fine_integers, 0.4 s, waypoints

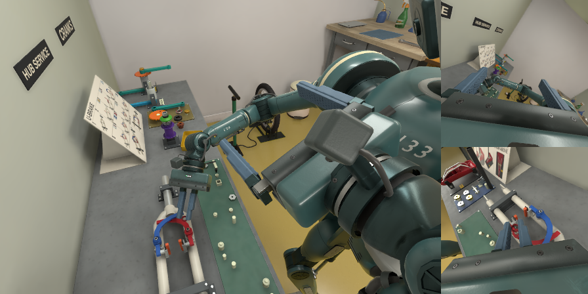R 510 -87 959, 24 76 -61, 95 -30 0, 16. L 338 69 1357, 38 -92 -7, -84 -37 38, 110. Base. Camera 403 309 1518, -1 -77 -63, -100 6 -5
50972,-8716,95947,-19576,-14367,-9642,1582,33840,6936,135737,16447,-6853,11698,11000,0,0,0

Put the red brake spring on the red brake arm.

51501,-7986,95243,-19597,-14353,-9686,1380,33832,6915,135776,16440,-6861,11694,11000,-40,-30,1
